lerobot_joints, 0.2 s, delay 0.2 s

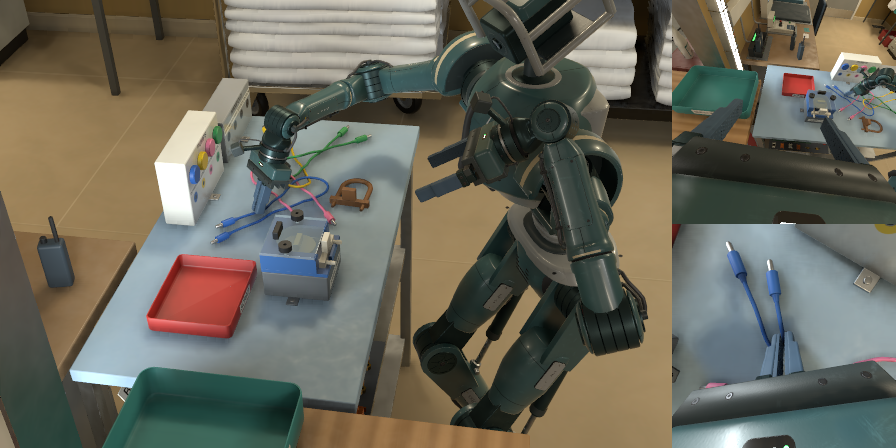R joints 48 54 -51 100 -119 75 19, 529 -287 20, 35 12 -93, 30 -95 -1, 5. L joints 62 73 8 141 -78 95 32, 315 252 402, 78 -35 -51, -47 -88 -12, 110. Torso joints 384. Base. Camera 718 1364 1189, -17 -78 -60, -97 25 -4
{"right_j1.pos": 47.6, "right_j2.pos": 54.2, "right_j3.pos": -50.6, "right_j4.pos": 99.5, "right_j5.pos": -119.1, "right_j6.pos": 75.4, "right_j7.pos": 18.6, "right_grip.pos": 4, "left_j1.pos": 61.7, "left_j2.pos": 73.3, "left_j3.pos": 8.1, "left_j4.pos": 140.5, "left_j5.pos": -77.6, "left_j6.pos": 95.0, "left_j7.pos": 32.1, "left_grip.pos": 100, "t1.pos": 384.3, "forward.pos": 0.0, "left.pos": 0.0, "turn_left.pos": 0.0}

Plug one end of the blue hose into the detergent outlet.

{"right_j1.pos": 47.6, "right_j2.pos": 54.1, "right_j3.pos": -50.7, "right_j4.pos": 99.5, "right_j5.pos": -119.1, "right_j6.pos": 75.5, "right_j7.pos": 18.5, "right_grip.pos": 25, "left_j1.pos": 61.7, "left_j2.pos": 73.3, "left_j3.pos": 8.1, "left_j4.pos": 140.5, "left_j5.pos": -77.6, "left_j6.pos": 95.0, "left_j7.pos": 32.1, "left_grip.pos": 100, "t1.pos": 384.3, "forward.pos": -0.3, "left.pos": 0.0, "turn_left.pos": 0.0}
